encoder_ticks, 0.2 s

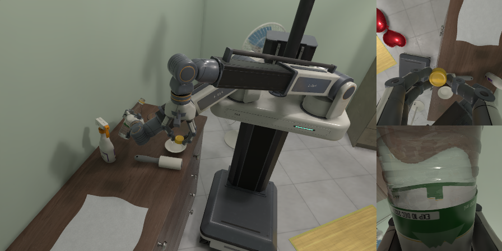R joints 48 66 119 -77 -90 58, 191 -677 127, -78 -59 -21, 41 -74 53, 0, tips 0 -7 140, 12 0 141, -12 0 141. L joints -48 104 264 0 -103 146, 495 -330 319, 0 -1 -100, 14 -99 1, 20, tips 0 19 144, 12 -20 146, -12 -17 146. Torso joints 712. Camera 1055 -156 832, -76 -20 -62, -29 96 5
2590,2796,119,1177,1025,2706,0,0,-7,140,12,0,141,-12,0,141,1500,3228,264,2053,875,3710,20,0,19,144,12,-20,146,-12,-17,146,712

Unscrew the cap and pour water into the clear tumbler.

2593,2786,112,1198,1069,2819,0,0,19,123,12,-12,136,-12,-10,137,1500,3228,264,2053,875,3710,5,0,-15,124,12,11,131,-12,11,133,712
